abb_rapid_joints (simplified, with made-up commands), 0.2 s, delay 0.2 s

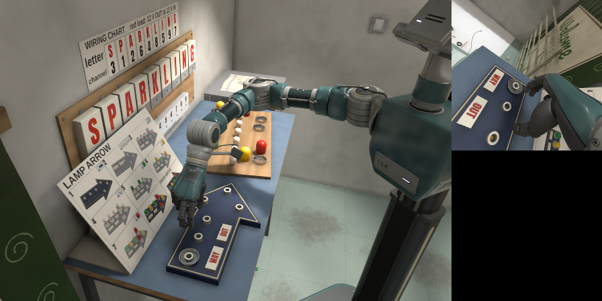R joints 77 57 -79 95 89 -54 -11, 588 -187 108, 2 1 -100, 70 72 2, 65, tips 15 7 124, 24 87 126, 6 87 125, -10 40 65, -21 39 59. Torso joints 702. Base. Camera 809 443 758, -37 -75 -55, -90 42 3
MoveAbsJ [76.9,57.4,-78.7,95.2,89.0,-53.5,-10.9], v10, fine, tool0;
g_MoveTo 64.6;
Set_thumb [14.8,7.1,124.3];
Set_index [23.8,86.5,125.5];
Set_middle [6.2,86.8,125.3];
Set_ring [-10.0,40.1,65.5];
Set_little [-21.5,39.1,59.1];
Set_torso [702.1];
Set_base [0.0,0.0,0.0];

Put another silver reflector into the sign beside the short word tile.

MoveAbsJ [75.2,73.1,-78.9,103.1,91.6,-51.0,-11.6], v400, fine, tool0;
g_MoveTo 64.9;
Set_thumb [14.8,6.9,124.3];
Set_index [23.8,86.7,125.5];
Set_middle [6.2,87.3,125.3];
Set_ring [-10.0,40.2,66.1];
Set_little [-21.4,39.2,59.7];
